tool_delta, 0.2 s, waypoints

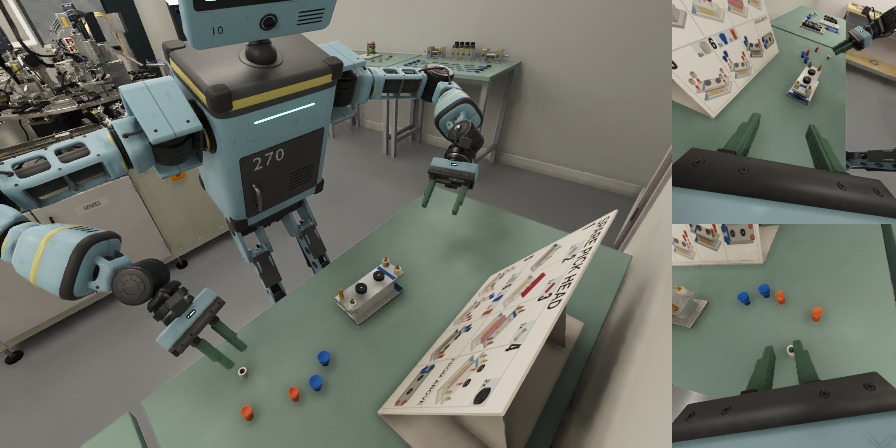R -236 523 317, 67 68 -30, -41 0 -91, 26. L 219 450 644, -46 50 -73, -85 0 53, 64. Base. Camera 1424, -5 60 80, 100 9 0

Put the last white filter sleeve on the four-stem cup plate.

R494508496499500500500 L500500500
